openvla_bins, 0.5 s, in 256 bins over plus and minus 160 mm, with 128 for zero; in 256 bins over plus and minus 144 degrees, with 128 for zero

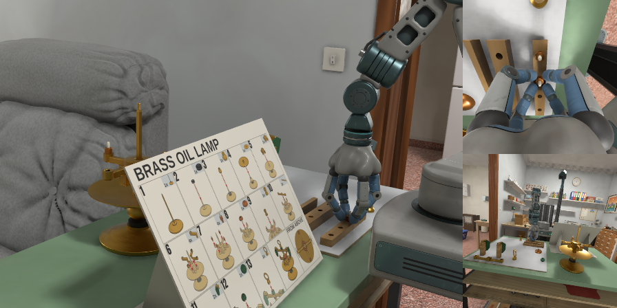R 261 130 1297, -4 96 27, 22 27 -94, 21, tips 0 -20 157, 20 0 157, 0 20 157, -20 0 157. Base. Camera 498, 4 -96 -26

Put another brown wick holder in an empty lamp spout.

129 128 128 128 128 128 19 128 132 129 124 128 128 128 125 128 131 128 128 128 128 128
